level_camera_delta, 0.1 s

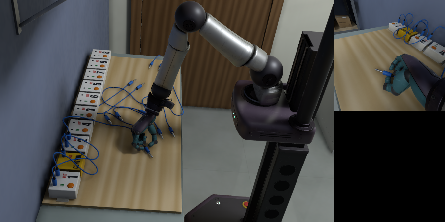R 4 1092 1160, 23 90 -37, -86 0 -51, 11, tips 18 29 106, 17 65 108, 7 43 74, -10 40 66, -21 39 59. Base. Camera 1111, 5 61 79, 100 -7 0

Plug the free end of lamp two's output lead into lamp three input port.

R500509499500500500501t500499501i501500500m500500500l500499499 B500500500
